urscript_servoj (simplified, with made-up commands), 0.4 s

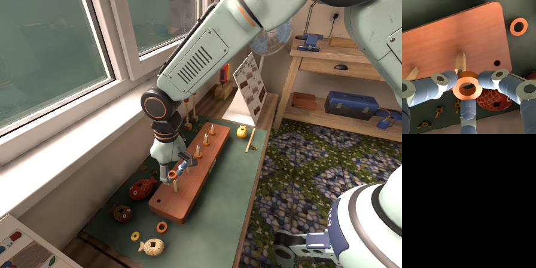R joints -7 35 93 0 42 -36, 522 72 147, 3 3 -100, 74 67 4, 25, tips 0 -22 146, 17 9 146, -18 9 146. Torso joints 254. Base. Camera 291 363 592, 32 -71 -63, -92 -40 -1
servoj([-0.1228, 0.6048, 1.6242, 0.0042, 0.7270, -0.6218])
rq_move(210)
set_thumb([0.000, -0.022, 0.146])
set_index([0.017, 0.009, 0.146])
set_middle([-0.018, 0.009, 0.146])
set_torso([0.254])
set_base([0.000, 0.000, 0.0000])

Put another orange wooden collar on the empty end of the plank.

servoj([-0.1105, 0.5995, 1.6388, 0.0009, 0.7256, -0.6326])
rq_move(236)
set_thumb([0.000, -0.013, 0.142])
set_index([0.004, 0.002, 0.140])
set_middle([-0.004, 0.002, 0.139])
set_base([0.000, 0.000, -0.0001])
